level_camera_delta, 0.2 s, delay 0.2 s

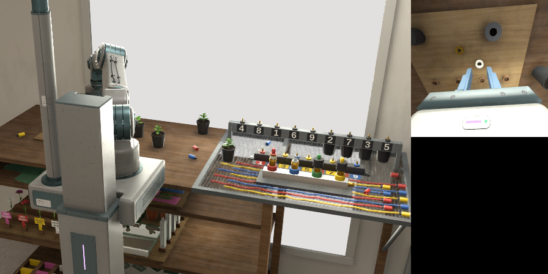R -445 890 2279, 1 100 0, 97 -1 -24, 34. Base. Camera 962, 1 40 92, 100 -3 0

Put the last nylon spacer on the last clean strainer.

R500526499 B500500500
